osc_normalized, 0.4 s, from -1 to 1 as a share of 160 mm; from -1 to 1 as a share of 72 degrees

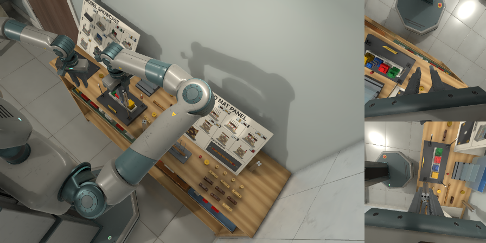R 470 -30 242, 0 0 -100, 98 -18 0, 20. L 460 236 136, -1 0 -100, -50 87 0, 28. Base. Camera 73 -467 1141, 42 15 -89, 50 -86 9

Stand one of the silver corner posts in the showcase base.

[-0.011, 0.000, -0.123, 0.000, 0.000, 0.000, 0.77, 0.000, 0.000, 0.000, 0.000, 0.000, 0.000, 0.56, 0.000, 0.000, 0.000]
